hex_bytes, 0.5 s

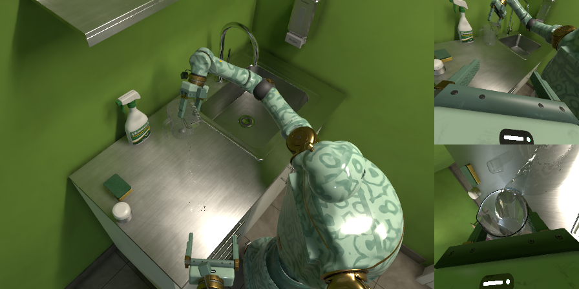R -65 893 782, -23 78 -59, 60 58 54, 72. L 31 849 285, 3 26 97, 100 1 -4, 110. Camera 1999, 4 81 58, 100 -5 0

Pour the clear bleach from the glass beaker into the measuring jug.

8357E77EF8EE69C93D700800800800800800800000
